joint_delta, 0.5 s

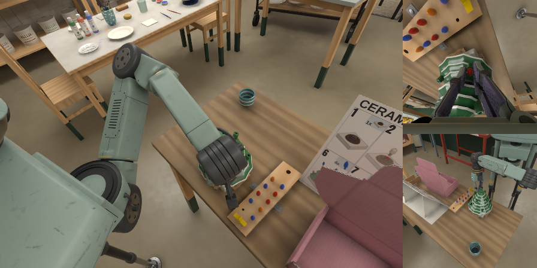R joints -26 116 66 141 67 101 20, 456 -182 103, 31 16 -94, -65 75 -9, 16. Torso joints 562. Base. Camera 217 -320 650, 49 40 -78, 51 -85 -11

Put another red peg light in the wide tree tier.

R503510476488476511500499 B500500500
